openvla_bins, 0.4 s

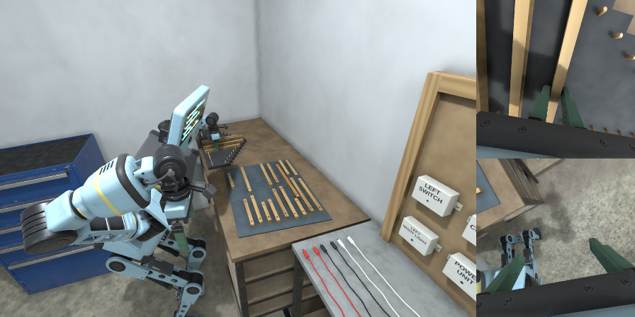R -136 190 647, 9 86 50, 4 50 -87, 110. L -142 -64 1590, 8 86 50, 26 47 -85, 21. Base. Camera 759, -8 -86 -50

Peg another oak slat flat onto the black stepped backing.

128 128 128 128 128 128 255 143 114 96 126 109 117 48 128 128 128
